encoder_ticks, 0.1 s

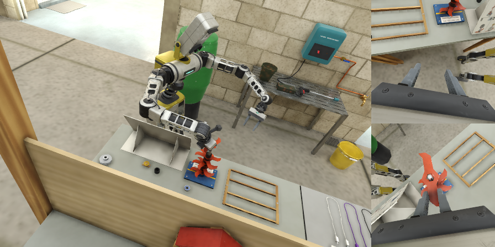R joints 93 59 -90 75 -62 82 -68, 513 -303 300, 6 49 -87, 99 -12 0, 22. L joints 87 32 -97 59 -59 70 -70, 576 145 219, -1 -50 -87, -100 1 0, 60. Torso joints 469. Base. Camera 812 -1104 1169, -37 65 -66, 76 62 18
3111,2721,1027,2906,1348,2980,1273,22,3043,2407,948,2715,1375,2845,1246,60,469,0,0,2048

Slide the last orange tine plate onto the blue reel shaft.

3072,2724,1022,2910,1341,2942,1256,12,3043,2407,948,2715,1375,2845,1246,60,469,0,0,2048
